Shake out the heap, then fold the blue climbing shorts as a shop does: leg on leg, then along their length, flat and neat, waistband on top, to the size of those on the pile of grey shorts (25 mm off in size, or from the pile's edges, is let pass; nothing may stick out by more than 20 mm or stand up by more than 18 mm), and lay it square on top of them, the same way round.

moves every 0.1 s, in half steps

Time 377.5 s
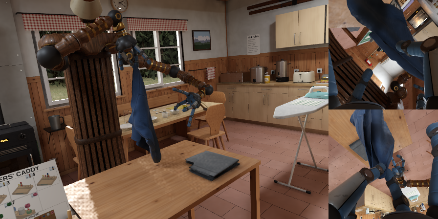C511 R460500611525595520553469579000t500494681i616500677m500512683r384500677e365481545 L524582653421534450553498415079t500549679i643500660m500450679r354500657e523521769

R496496498491474496500 L502504496496502498500
R495498497491474496500 L502504496
R495498497493474497500 L501504498499502497500
R496494498491474496500 L501502498499504497500
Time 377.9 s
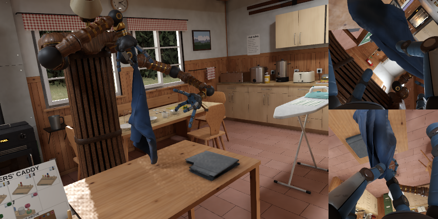C511 R460500610524595519535473590000t500494681i616500677m500512683r384500677e366481545 L525583652420534450552496414079t500549679i643500660m500450679r354500657e524522767

R496496500491474496500e504496502 L501504498
R496496500491474496500e496476500 L502504496498502499500
R495494497493474497500e488466497 L500502496498502499500e509506482
R495492497494472495500 L500500496498502499500
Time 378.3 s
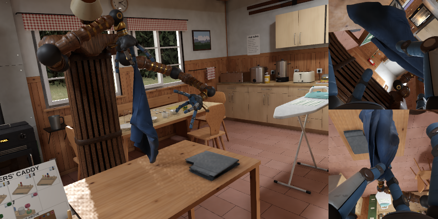C511 R460500610522596518516479596000t500494681i616500677m500512683r384500677e365476545 L526584651419534452550495413079t500549679i643500660m500450679r354500657e525524765

R495496497492472494500e498492499 L502502496498502499500
R494500499491474496500 L500506496498504499500
R496496498493474497500 L502502496
R496496498493474497500 L502502496499502497500
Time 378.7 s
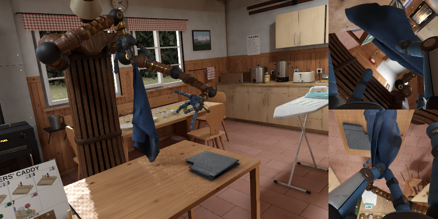C511 R460500609522596517494484599000t500494681i616500677m500512683r384500677e365476545 L527585650418534453548494412079t500549679i643500660m500450679r354500657e526524762

R496496498491474496500 L502502496499502497500
R494496499492474494500 L500502496
R494498499492474494500e502500501 L500502496498502499500
R494498499493474497500e497480501 L500502496
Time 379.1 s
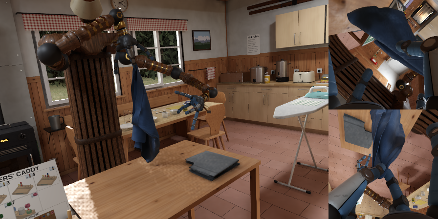C511 R460500609522596515474491596000t500494681i616500677m500512683r384500677e366476545 L528587649418534454546493412079t500549679i643500660m500450679r354500657e527524760

R496496500493474497500e489466499 L501502494498504499500
R496496498494472495500 L501502494
R495496497494472495500 L501502494501504498500
R495496497495474496500e503508499 L501502494501504498500
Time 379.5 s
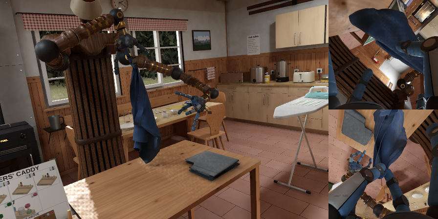C511 R459500608522597515454497589000t500494681i616500677m500512683r384500677e364473545 L529588648417534456544492411079t500549679i643500660m500450679r354500657e528525757

R495498497494474495500 L501502494500504500500
R495498497494474495500 L501502494500504500500
R494498499494472495500 L501502494500504500500
R496496500493472497500 L501500494
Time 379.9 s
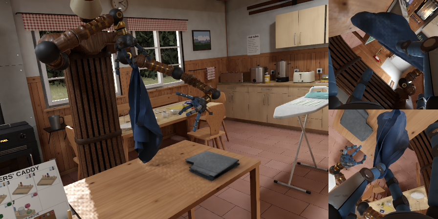C511 R459499608522596515436503577000t500494681i616500677m500512683r384500677e364475545 L530588646416534459541492409079t500549679i643500660m500450679r354500657e529525752

R496498500495474497500 L501502494500504500500
R496496500495474496500e502504501 L503502495
R495496497494474495500 L502502492501504498500
R495496497494474495500 L502500492501504498500
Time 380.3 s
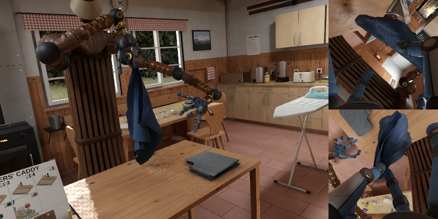C511 R459500607521597515422508562000t500494681i616500677m500512683r384500677e365475545 L531590645415534461539492408079t500549679i643500660m500450679r354500657e530525748

R495496497494472495500e494486499 L502500492500504500500
R495498497494472495500e486472498 L502502492500504500500
R495496497495474496500 L501502494500504500500
R496496500495474496500e502498501 L502502492
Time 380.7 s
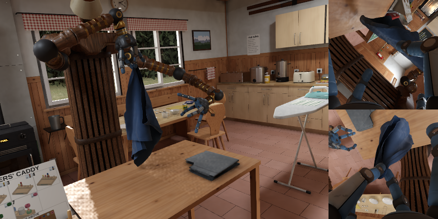C511 R459499606522597515411513544000t500494681i616500677m500512683r384500677e363472545 L532590643413534464536492407079t500549679i643500660m500450679r354500657e532525743

R496498500494472495500 L502502492500504500500
R496498500494472495500 L503500493
R495498497495474496500 L502500492499504497500
R495496497495474496500 L502500492499504497500
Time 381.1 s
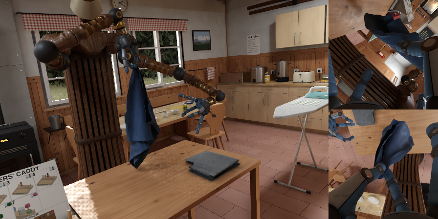C511 R459500606522596515404518524000t500494681i616500677m500512683r384500677e363474544 L534591641412534466533492406079t500549679i643500660m500450679r354500657e533526739

R495496497493474497500 L502500492500504500500
R494498499493472497500 L502500490500504500500
R496498500494472495500e504502502 L502502490500504500500
R496498498495476496500 L502502492
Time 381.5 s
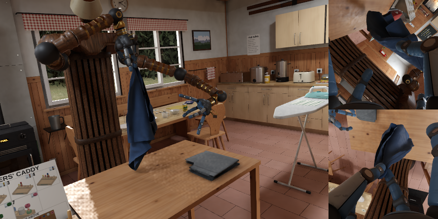C511 R459500605521597515402521502000t500494681i616500677m500512683r384500677e363475545 L535592639411534469530492405079t500549679i643500660m500450679r354500657e533526734

R496496500496486498500 L498498495500502500500
R495496502 L497496501
hold
R495496502501500498500
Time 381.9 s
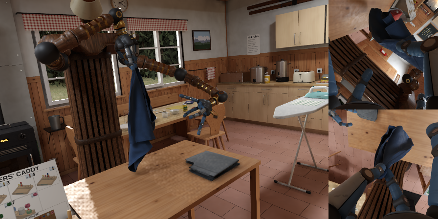C511 R459500605521597514403522495000t500494681i616500677m500512683r384500677e364475545 L535592638411534469530492405079t500549679i643500660m500450679r354500657e534526732

hold
R496498500
hold
hold
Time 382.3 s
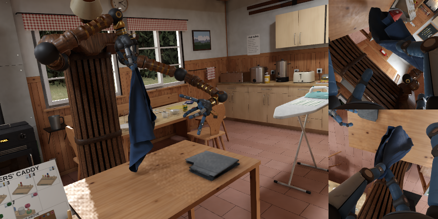C511 R459500605522597515403522495000t500494681i616500677m500512683r384500677e363476545 L535592638411534469530492405079t500549679i643500660m500450679r354500657e534526732

hold
hold
hold
hold
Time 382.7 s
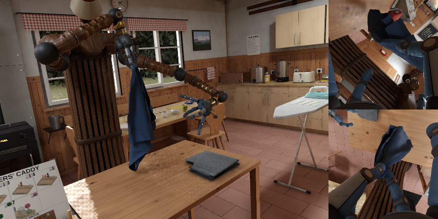C511 R459500605522597515403522495000t500494681i616500677m500512683r384500677e363476545 L535592638411534469530492405079t500549679i643500660m500450679r354500657e534526732

hold
hold
hold
hold
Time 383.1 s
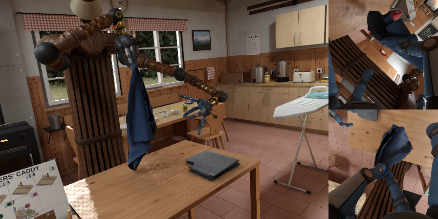C511 R459500605522597515403522495000t500494681i616500677m500512683r384500677e363476545 L535592638411534469530492405079t500549679i643500660m500450679r354500657e534526732

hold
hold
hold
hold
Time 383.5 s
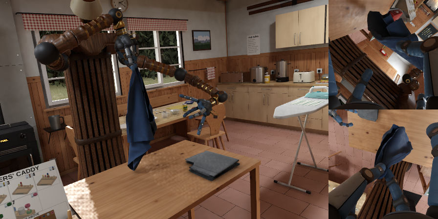C511 R459500605522597515403522495000t500494681i616500677m500512683r384500677e363476545 L535592638411534469530492405079t500549679i643500660m500450679r354500657e534526732

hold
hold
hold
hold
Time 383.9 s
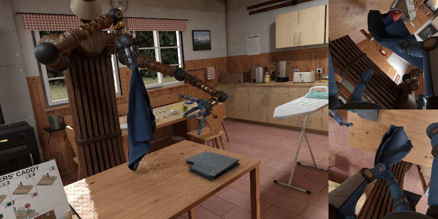C511 R459500605522597515403522495000t500494681i616500677m500512683r384500677e363476545 L535592638411534469530492405079t500549679i643500660m500450679r354500657e534526732

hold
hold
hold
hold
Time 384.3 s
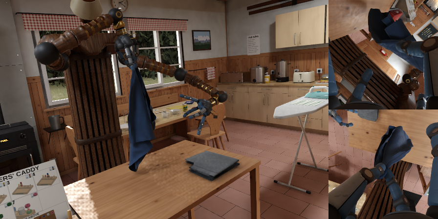C511 R459500605522597515403522495000t500494681i616500677m500512683r384500677e363476545 L535592638411534469530492405079t500549679i643500660m500450679r354500657e534526732

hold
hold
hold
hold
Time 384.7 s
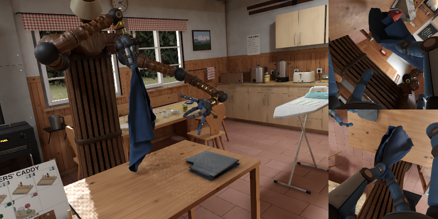C511 R459500605522597515403522495000t500494681i616500677m500512683r384500677e363476545 L535592638411534469530492405079t500549679i643500660m500450679r354500657e534526732

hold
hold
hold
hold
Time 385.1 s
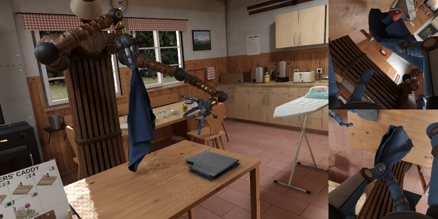C511 R459500605522597515403522495000t500494681i616500677m500512683r384500677e363476545 L535592638411534469530492405079t500549679i643500660m500450679r354500657e534526732

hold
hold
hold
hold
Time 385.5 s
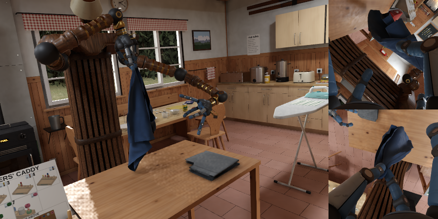C511 R459500605522597515403522495000t500494681i616500677m500512683r384500677e363476545 L535592638411534469530492405079t500549679i643500660m500450679r354500657e534526732

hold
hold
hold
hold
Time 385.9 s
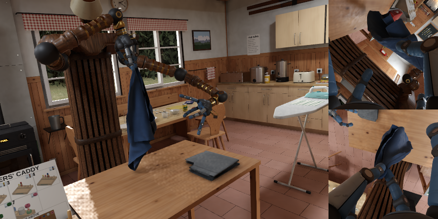C511 R459500605522597515403522495000t500494681i616500677m500512683r384500677e363476545 L535592638411534469530492405079t500549679i643500660m500450679r354500657e534526732

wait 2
R496490500
R496484500
R496478500
R495474502501498498500
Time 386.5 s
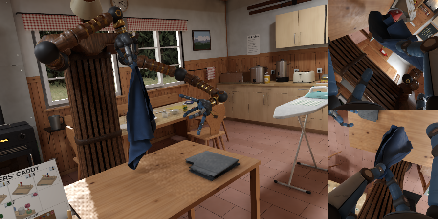C511 R459497605522596515403523495000t500494681i616500677m500512683r384500677e364474545 L535592638411534469530492405079t500549679i643500660m500450679r354500657e534526732

R495470502
R496470500501500498500
R496470500502500496500
R496470500e502488501
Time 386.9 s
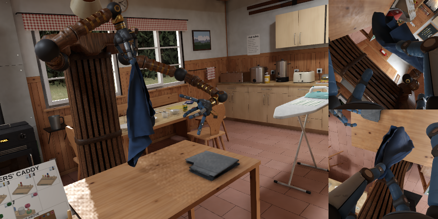C511 R459491605523596516403524495000t500494681i616500677m500512683r384500677e364472545 L535592638411534469530492405079t500549679i643500660m500450679r354500657e534526732

R496470500501500498500e501480503
R496472500501500498500
R496478500501500498500
R496480500
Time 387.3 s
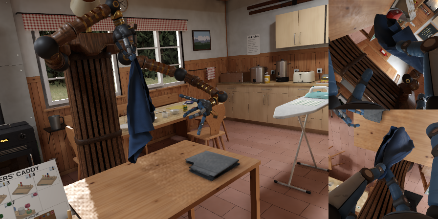C511 R459486605524596516403525495000t500494681i616500677m500512683r384500677e364468545 L535592638411534469530492405079t500549679i643500660m500450679r354500657e534526732

hold
hold
hold
hold
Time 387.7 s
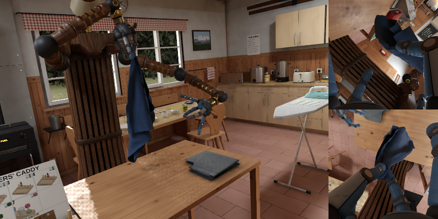C511 R459485605524596516403525495000t500494681i616500677m500512683r384500677e364468546 L535592638411534469530492405079t500549679i643500660m500450679r354500657e534526732

hold
hold
hold
hold
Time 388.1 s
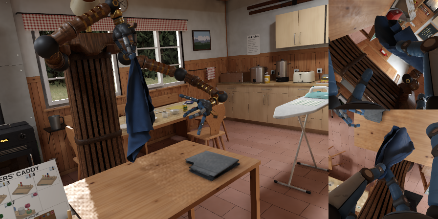C511 R459485605524596516403525495000t500494681i616500677m500512683r384500677e364468546 L535592638411534469530492405079t500549679i643500660m500450679r354500657e534526732

hold
hold
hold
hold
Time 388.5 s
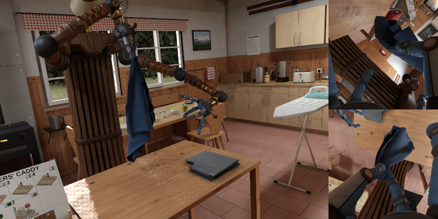C511 R459485605524596516403525495000t500494681i616500677m500512683r384500677e364468546 L535592638411534469530492405079t500549679i643500660m500450679r354500657e534526732

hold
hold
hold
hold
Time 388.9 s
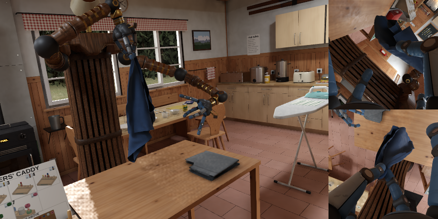C511 R459485605524596516403525495000t500494681i616500677m500512683r384500677e364468546 L535592638411534469530492405079t500549679i643500660m500450679r354500657e534526732

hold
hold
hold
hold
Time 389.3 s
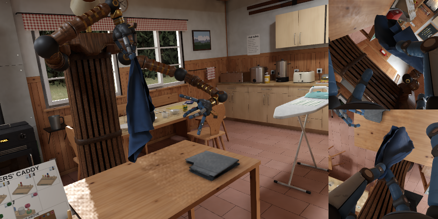C511 R459485605524596516403525495000t500494681i616500677m500512683r384500677e364468546 L535592638411534469530492405079t500549679i643500660m500450679r354500657e534526732

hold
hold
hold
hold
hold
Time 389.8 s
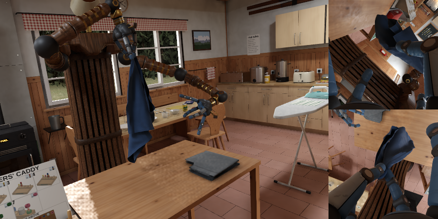C511 R459485605524596516403525495000t500494681i616500677m500512683r384500677e364468546 L535592638411534469530492405079t500549679i643500660m500450679r354500657e534526732

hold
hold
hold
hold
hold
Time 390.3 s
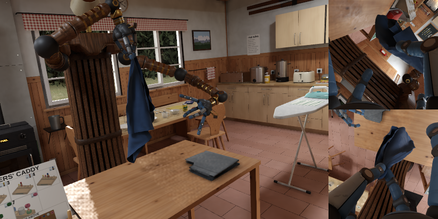C511 R459485605524596516403525495000t500494681i616500677m500512683r384500677e364468546 L535592638411534469530492405079t500549679i643500660m500450679r354500657e534526732

R496498509499496497500 L492488494501506498500
R497500516497490496500 L487478485504512497500
R498500519497488496500 L484474482504514497500e512478452
R498500519498490499500 L485476484503512499500e511478454
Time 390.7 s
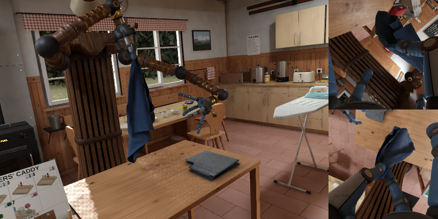C511 R459485608525595517404527488000t500494681i616500677m500512683r384500677e365468546 L533588635409536477522493403079t500549679i643500660m500450679r354500657e535523728

R497500521498490499500 L486476487503512499500e509482458
R497500521497488496500 L484478488503514499500
R497500521497488496500 L484476488503514499500
R496500518498490499500 L484476488504514497500
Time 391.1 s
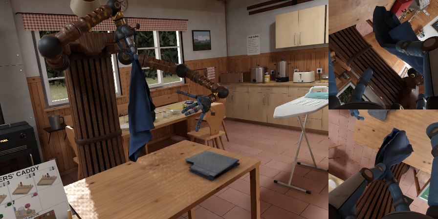C511 R460486612525595517406528480000t500494681i616500677m500512683r384500677e368469547 L531583633408537487512495401079t500549679i643500660m500450679r354500657e537519721

R496500518498490499500 L484478488504514497500
R498500519497490496500 L484478488503514499500
R498500519497490496500 L484478488503512499500
R495500520498488499500 L483478490503512499500
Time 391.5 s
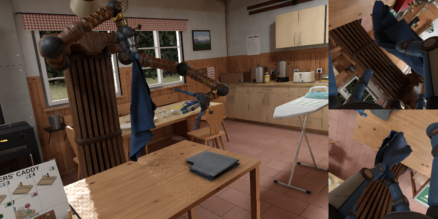C511 R460487616525595517408529472000t500494681i616500677m500512683r384500677e370469548 L528579630408538498502498400079t500549679i643500660m500450679r354500657e538516715

R495500520498488499500 L483478490503514499500
R498500519497490496500 L483480490503514499500
R498500519497490496500 L483480490503514499500
R498500519496488498500 L485480490502512496500
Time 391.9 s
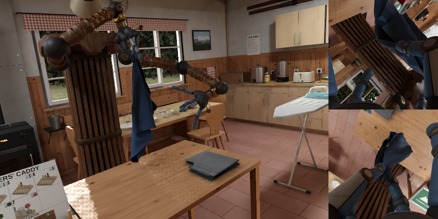C511 R460487620525595517411529464000t500494681i616500677m500512683r384500677e373469549 L525575628408539508491500400079t500549679i643500660m500450679r354500657e539513709

R498500519498490499500 L484480492502512496500
R497500521499490497500e509500504 L483482494501512498500
R495500520497490496500 L481482493499512497500
R496498518496490498500 L481482493499512497500
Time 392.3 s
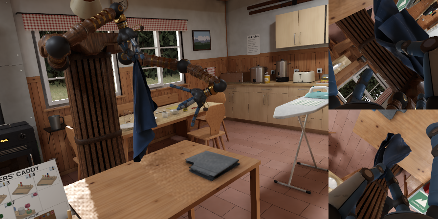C511 R461488624525595516415530456000t500494681i616500677m500512683r384500677e375469550 L522572627410541516482500402079t500549679i643500660m500450679r354500657e539510705

R498498519498490499500 L481482493499512497500
R498500519499490497500 L483482494499510497500e499486469
R498500519497488496500 L482482496499510497500e499484473
R496500518497488496500 L479482497499512497500
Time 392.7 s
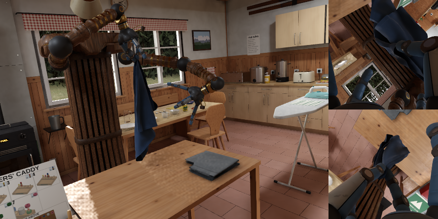C511 R461488628525595517420530449000t500494681i616500677m500512683r384500677e378469551 L519568626413543524474500404079t500549679i643500660m500450679r354500657e539506701

R496500518498490499500 L479484497499512497500
R498500519498490499500 L481484498499510497500
R498500519497490496500 L481484498499510497500
R497500521497490496500 L481484498499512497500
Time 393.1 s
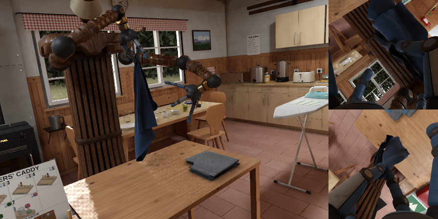C511 R461489632525595517424530442000t500494681i616500677m500512683r384500677e381469552 L516565625416545531466500406079t500549679i643500660m500450679r354500657e539504699

R495500520498490499500 L480484500499512497500e498484471
R496500518498490499500 L478484500499512497500e499474473
R498500519497490496500 L479484501499510497500e500472471
R496498518497490496500 L482486500499510497500e498476472
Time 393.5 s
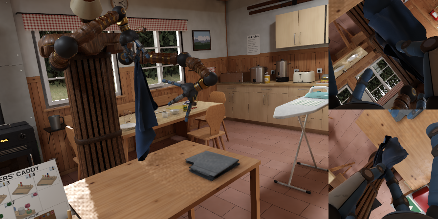C511 R462490636525595517429530436000t500494681i616500677m500512683r384500677e384469554 L512562625420547538457500410079t500549679i643500660m500450679r354500657e540498695

R497498512 L487492500
R496498505500498500500 L493496501
hold
hold
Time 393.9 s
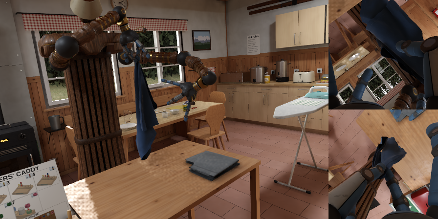C511 R462490637524596517430529435000t500494681i616500677m500512683r384500677e385469554 L511562625421547539456500410079t500549679i643500660m500450679r354500657e540496694

hold
hold
hold
hold
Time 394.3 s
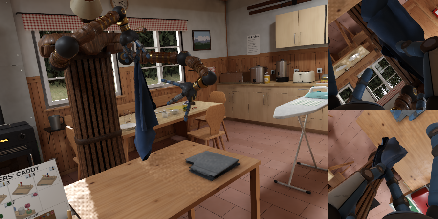C511 R462490637525595517430529435000t500494681i616500677m500512683r384500677e385469554 L511562625421547539456500410079t500549679i643500660m500450679r354500657e540496694

hold
hold
hold
hold
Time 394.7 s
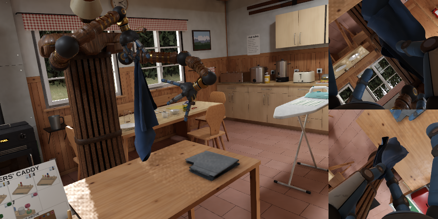C511 R462490637524595517430529435000t500494681i616500677m500512683r384500677e385469554 L511562625421547539456500410079t500549679i643500660m500450679r354500657e540496694

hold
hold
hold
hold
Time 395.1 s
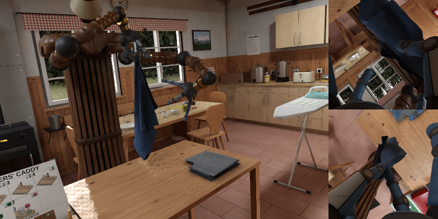C511 R462490637525595517430529435000t500494681i616500677m500512683r384500677e385469554 L511562625421547539456500410079t500549679i643500660m500450679r354500657e540496694

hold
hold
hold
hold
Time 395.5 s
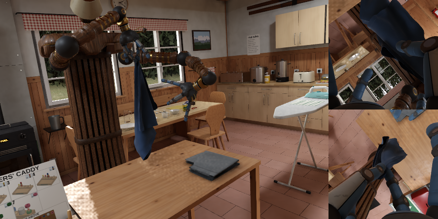C511 R462490637525595517430529435000t500494681i616500677m500512683r384500677e385469554 L511562625421547539456500410079t500549679i643500660m500450679r354500657e540496694

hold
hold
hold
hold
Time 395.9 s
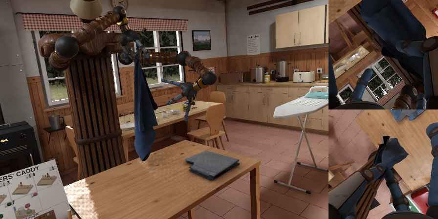C511 R462490637525595517430529435000t500494681i616500677m500512683r384500677e385469554 L511562625421547539456500410079t500549679i643500660m500450679r354500657e540496694

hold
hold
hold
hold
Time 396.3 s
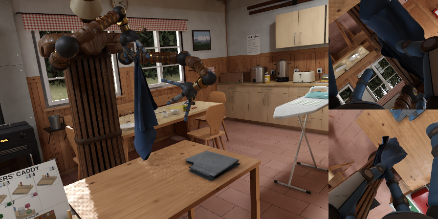C511 R462490637525595517430529435000t500494681i616500677m500512683r384500677e385469554 L511562625421547539456500410079t500549679i643500660m500450679r354500657e540496694

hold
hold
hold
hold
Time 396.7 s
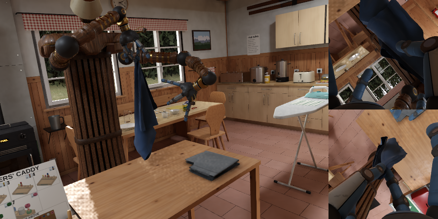C511 R462490637525595517430529435000t500494681i616500677m500512683r384500677e385469554 L511562625421547539456500410079t500549679i643500660m500450679r354500657e540496694

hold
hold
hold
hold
